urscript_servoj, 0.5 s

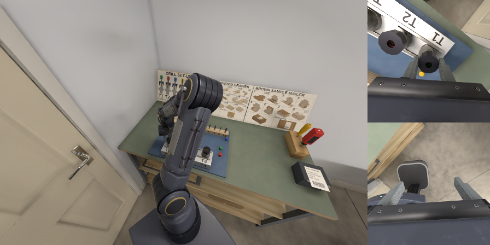R joints 9 4 14 94 -21 85 8, 391 -278 1197, 0 0 -100, 0 -100 0, 110. L joints -10 31 -86 116 34 46 152, 229 496 976, 0 0 -100, -89 46 0, 41. Torso joints 581. Base. Head 54 45. Camera 21 66 1598, 42 57 -71, 80 -59 0
servoj([0.1490, 0.0646, 0.2414, 1.6377, -0.3643, 1.4819, 0.1329]) # right
rq_move(0) # right
servoj([-0.1819, 0.5365, -1.5041, 2.0225, 0.5940, 0.8038, 2.6569]) # left
rq_move(159) # left
set_torso([0.581])
set_base([0.000, 0.000, 0.0000])
set_head([0.9344, 0.7840])

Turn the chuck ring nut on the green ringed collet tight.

servoj([-0.1605, 0.4542, -1.4261, 2.0233, 0.4669, 0.7562, 2.3632]) # left
rq_move(182) # left
set_base([0.000, 0.000, -0.0001])
set_head([0.9323, 0.7833])
